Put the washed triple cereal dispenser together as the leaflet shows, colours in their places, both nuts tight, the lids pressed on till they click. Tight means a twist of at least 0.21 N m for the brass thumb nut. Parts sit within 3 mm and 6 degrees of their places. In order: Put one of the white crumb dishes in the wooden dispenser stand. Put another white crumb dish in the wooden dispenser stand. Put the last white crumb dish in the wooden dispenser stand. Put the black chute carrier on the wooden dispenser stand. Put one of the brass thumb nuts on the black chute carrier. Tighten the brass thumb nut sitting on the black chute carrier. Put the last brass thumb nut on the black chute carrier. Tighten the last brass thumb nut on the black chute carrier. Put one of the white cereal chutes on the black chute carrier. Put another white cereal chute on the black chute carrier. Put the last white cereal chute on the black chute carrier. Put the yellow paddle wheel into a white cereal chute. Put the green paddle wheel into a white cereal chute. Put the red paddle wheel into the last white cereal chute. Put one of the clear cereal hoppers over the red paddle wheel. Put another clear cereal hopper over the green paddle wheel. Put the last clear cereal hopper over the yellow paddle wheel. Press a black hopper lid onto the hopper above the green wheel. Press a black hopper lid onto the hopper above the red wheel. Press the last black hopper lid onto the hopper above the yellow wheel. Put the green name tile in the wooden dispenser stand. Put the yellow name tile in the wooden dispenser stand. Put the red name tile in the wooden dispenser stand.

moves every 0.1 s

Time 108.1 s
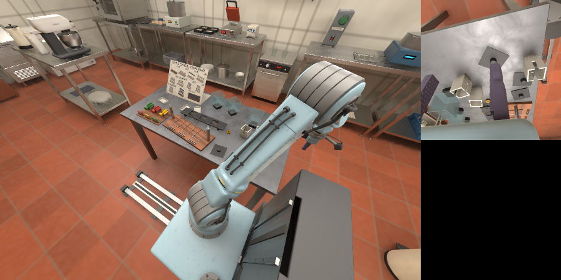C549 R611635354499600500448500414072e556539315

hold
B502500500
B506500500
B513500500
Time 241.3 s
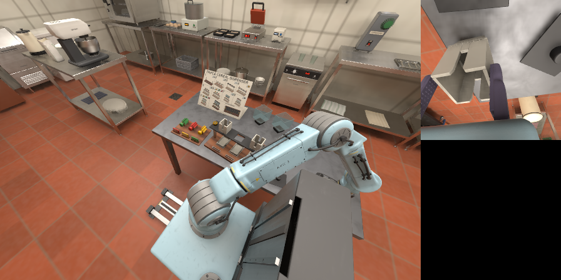C549 R643677311500600500552500585070e582573322

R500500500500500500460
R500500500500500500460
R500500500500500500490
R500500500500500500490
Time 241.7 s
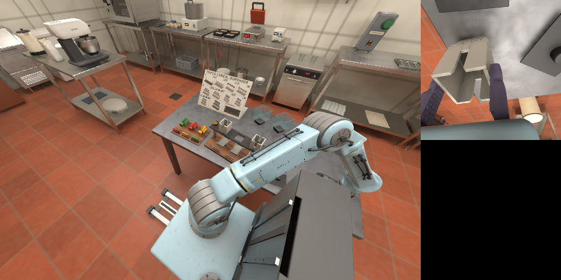C549 R643677311499600500552500585057e582573322

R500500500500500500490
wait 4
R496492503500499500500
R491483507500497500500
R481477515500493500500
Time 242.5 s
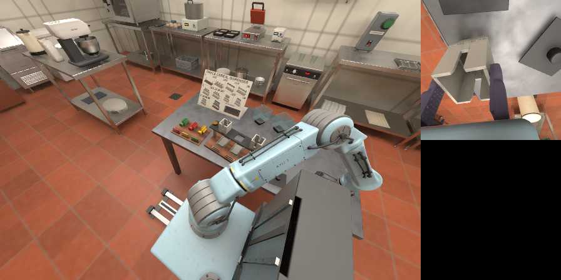C549 R641673312500600501550500586058e580570323

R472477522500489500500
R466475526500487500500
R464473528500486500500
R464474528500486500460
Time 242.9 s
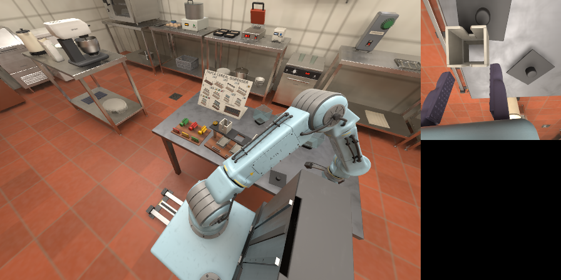C549 R628662323500600501533499594047e568556328

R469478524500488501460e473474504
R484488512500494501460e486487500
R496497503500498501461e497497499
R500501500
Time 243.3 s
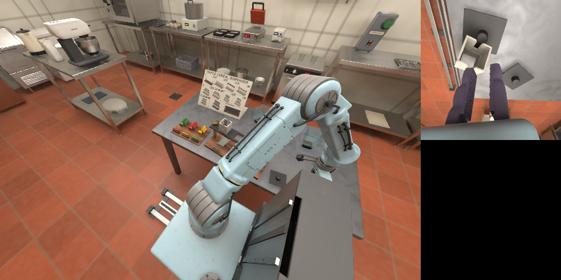C549 R619656329499600501523499597012e560549328

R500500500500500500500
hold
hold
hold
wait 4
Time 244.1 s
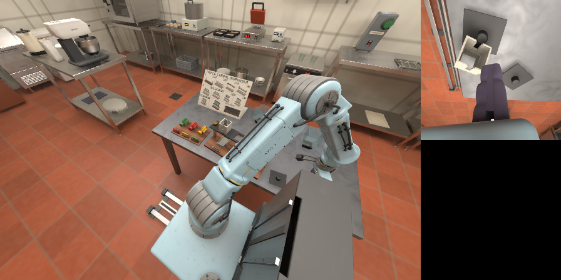C549 R619657329499600501523499597000e561549328

R502502499499504497540
R504505498498509494540
R506508498496514491540
R509509497495518489540
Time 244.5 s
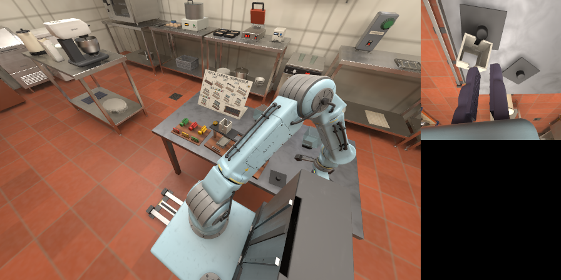C549 R621658328507600497535500594021e559550332

R509510497494519488540
R509510495492520488537
R509510495491520489500
R508510495491520489500
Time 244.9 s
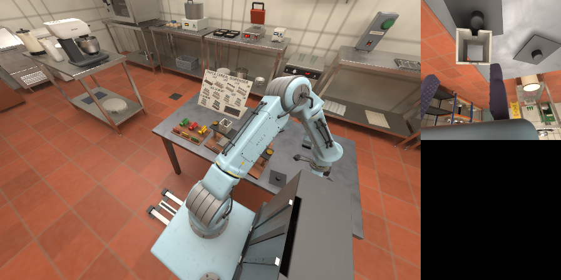C549 R625663326521596482561502579072e555558346

R508510495490519490500
R507509496490518492500
R505507497492514494500
R503504497495509496500
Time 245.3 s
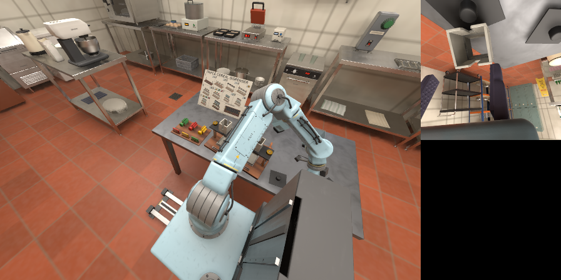C549 R628667325526589463580502561072e551574362

R502502498497505498500
hold
hold
hold
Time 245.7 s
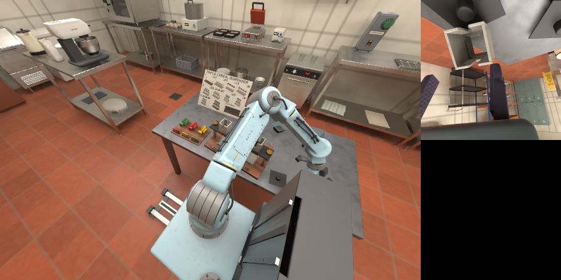C549 R628667324525588460582502557072e550577364

hold
hold
R499500500
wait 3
R503508496500500499500
